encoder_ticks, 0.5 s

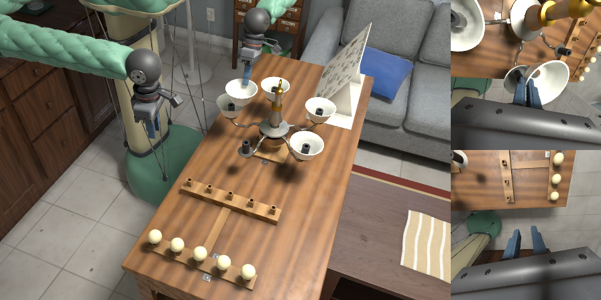R joints 97 94 -105 116 -94 83 2, 550 -642 351, 0 0 -100, 34 -94 0, 22. L joints 79 19 -99 112 -111 61 -71, 597 -196 262, 7 -36 -93, 18 -91 37, 5. Torso joints 888. Camera 1130 -1229 1101, -36 60 -72, 85 52 1
3153,3122,855,3365,978,2992,2066,22,2952,2260,918,3326,782,2744,1236,5,888

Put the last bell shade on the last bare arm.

3153,3123,856,3367,978,2992,2068,22,2944,2134,927,3128,830,2727,1156,0,888
